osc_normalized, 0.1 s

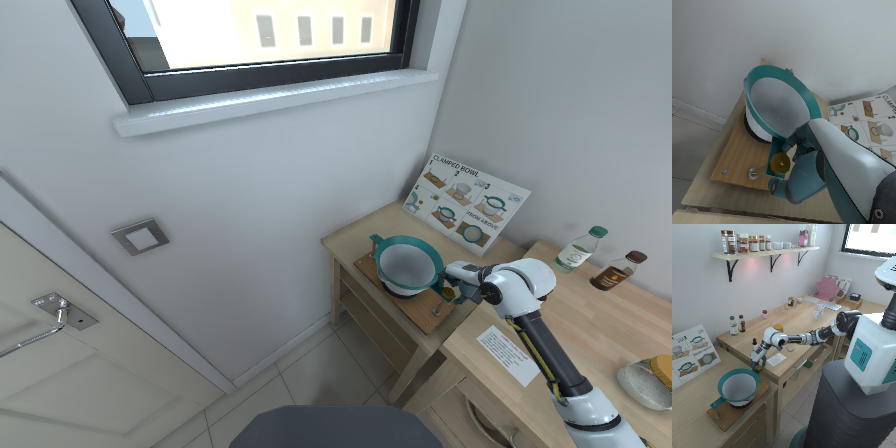R 431 -331 142, 0 0 -100, 92 39 0, 27, tips 15 17 124, 15 75 125, 6 44 74, -10 40 66, -21 39 60. Base. Head 0 41. Camera 75 -6 719, 75 0 -66, 0 -100 0

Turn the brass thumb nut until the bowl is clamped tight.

[0.000, 0.000, 0.000, 0.000, 0.000, 0.000, 0.53, -0.001, 0.033, 0.000, 0.001, -0.030, -0.001, 0.000, 0.000, 0.000, 0.000, 0.000, 0.000, 0.000, 0.000, 0.000, 0.000, 0.000, 0.000, 0.000, 0.000]
